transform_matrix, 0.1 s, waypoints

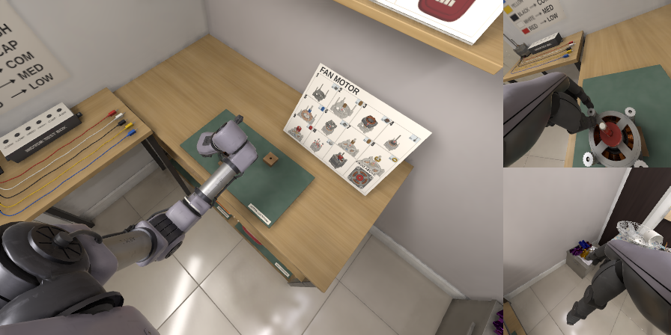R 402 -362 246, 31 13 -94, 38 -92 0, 96, tips 15 -12 123, 26 105 124, 5 106 125, -16 106 122, -40 102 103. L 446 444 103, 21 1 -98, 40 -91 7, 4, tips 15 -33 125, 22 -61 126, 5 -43 74, -11 -40 66, -27 -37 60. Base. Head 43 63. Camera 206 43 833, 33 31 -89, 68 -73 0
right matrix: 0.869 0.384 0.311 0.402 0.361 -0.923 0.133 -0.362 0.338 -0.003 -0.941 0.246; gripper: 0.096; thumb: 0.015 -0.012 0.123; index: 0.026 0.105 0.124; middle: 0.005 0.106 0.125; ring: -0.016 0.106 0.122; little: -0.040 0.102 0.103
left matrix: 0.893 0.397 0.214 0.446 0.403 -0.915 0.015 0.444 0.202 0.073 -0.977 0.103; gripper: 0.004; thumb: 0.015 -0.033 0.125; index: 0.022 -0.061 0.126; middle: 0.005 -0.043 0.074; ring: -0.011 -0.040 0.066; little: -0.027 -0.037 0.060
base: 0.000 0.000 0.000
head: 0.754 1.101

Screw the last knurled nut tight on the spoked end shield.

right matrix: 0.871 0.384 0.307 0.403 0.359 -0.923 0.139 -0.362 0.336 -0.011 -0.942 0.247
left matrix: 0.933 0.293 0.210 0.446 0.302 -0.953 -0.011 0.445 0.197 0.074 -0.978 0.103; gripper: 0.000; thumb: 0.015 -0.036 0.124; index: 0.021 -0.059 0.125; middle: 0.005 -0.043 0.075; ring: -0.012 -0.040 0.065; little: -0.027 -0.038 0.059
base: 0.000 0.000 -0.001
head: 0.750 1.101
